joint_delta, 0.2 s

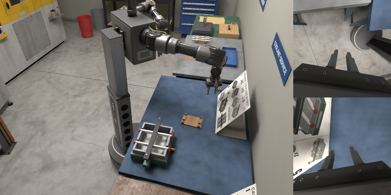R joints 85 58 -116 99 -57 -6 61, 462 -431 940, 3 6 -100, -93 37 0, 47. L joints 90 30 -117 123 -67 -14 116, 403 216 983, 0 0 -100, -89 -45 0, 26. Torso joints 891. Base. Camera -573 -1388 1954, 36 70 -62, 88 -47 -3

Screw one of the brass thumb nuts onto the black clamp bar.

R491399509388489534495500 L500500500500500501500500 T499 B500500500
